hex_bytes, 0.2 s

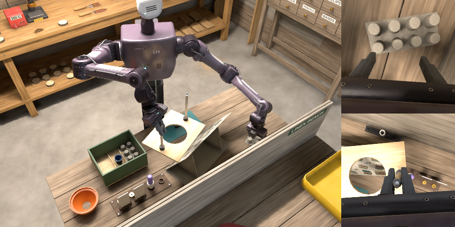R -45 1042 865, 35 91 -23, -54 0 -84, 12. L 512 1421 1123, 21 97 11, 71 -7 -70, 84. Base. Camera 2231, -1 73 68, 100 1 0

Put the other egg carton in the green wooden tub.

7FE7F97FC800800800FF595F72F8348CD79162A3B6800800800
